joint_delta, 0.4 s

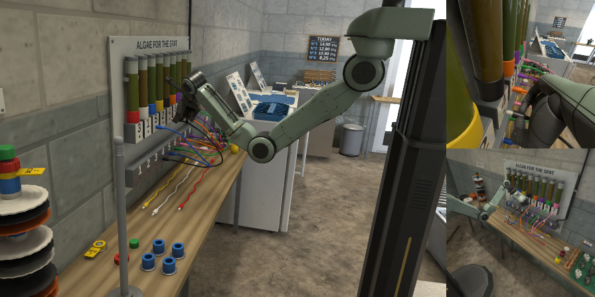R joints 6 39 94 -38 -102 81, 750 -193 1029, 47 -5 -88, -11 -99 0, 3, tips 22 39 129, 25 67 131, 8 54 75, -13 52 67. Torso joints 593. Camera 252 1183 1400, 20 -93 -31, -97 -23 5

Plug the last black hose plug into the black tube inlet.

R499512475501510515497t500505498i501495498m500500500r500500500
